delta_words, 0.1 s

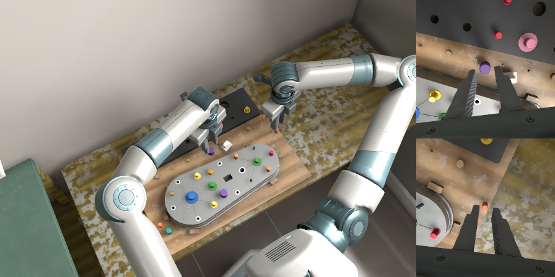R 135 1220 655, 0 100 0, 73 0 69, 22. L -86 1221 585, 0 100 0, 63 0 77, 32. Base. Camera 1292, -7 89 44, 100 8 0

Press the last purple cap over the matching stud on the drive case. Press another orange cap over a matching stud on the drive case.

R down 30 near 2 tipaway 0 L down 30 near 1 B500500500
